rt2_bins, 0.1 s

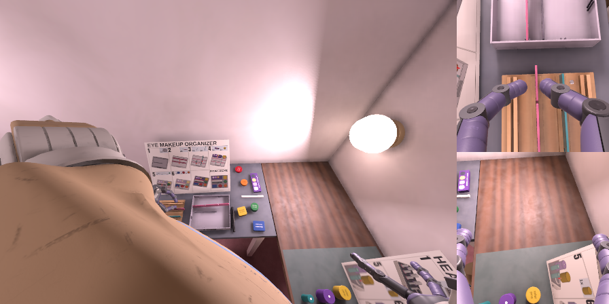R 388 -220 300, 63 44 -64, 57 -82 0, 126, tips 0 -74 146, 0 74 147. L 121 454 76, 37 -40 -84, -72 -70 1, 13, tips 0 15 146, 0 -14 146. Base. Head 42 48. Camera 71 54 793, 49 45 -74, 67 -74 0

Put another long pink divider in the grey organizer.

0 128 128 128 128 128 128 0 128 128 128 128 128 128 119 136 127 122 123 128 229 128 128 128 128 128 128 128 128 128 128 128
